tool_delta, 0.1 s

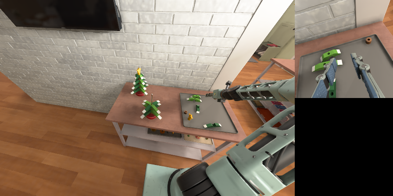R 523 561 583, 13 73 68, 98 0 -18, 42. Base. Camera 687, 0 71 71, 100 0 0

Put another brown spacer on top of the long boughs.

R514540529490502509500 B500500500
